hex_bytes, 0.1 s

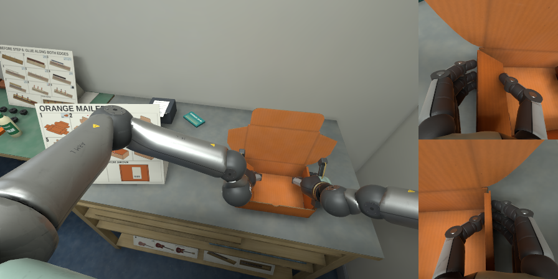R 347 650 404, 10 70 70, 99 0 -14, 4, tips 0 -9 142, 23 13 147, 0 13 146, -23 12 146. L 125 627 423, 24 67 70, 97 -8 -25, 40, tips 0 29 144, 23 -29 146, 0 -28 146, -23 -28 147. Base. Camera 685, 0 73 68, 100 0 0

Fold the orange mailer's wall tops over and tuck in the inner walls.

800800800800800800FFF8008008008008008008008008008008008008017DD8288417E97F4C6F800800800800800800800800800800800800800800800
